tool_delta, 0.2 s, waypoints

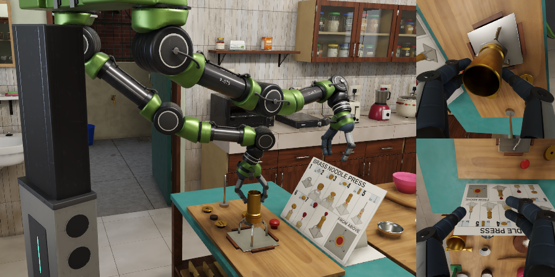R 456 396 1339, -11 99 -5, -46 -1 89, 61, tips 0 -40 145, 12 39 146, -12 38 146. L 183 586 1381, 21 98 -1, -98 21 7, 43, tips 0 32 145, 12 -29 146, -12 -29 146. Base. Camera 774, 1 25 97, 100 -2 0

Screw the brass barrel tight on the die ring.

R500500500500500500501t500499500i500500500m500500500 L499500499500505524485t500484496i500512497m500511497 B500500500
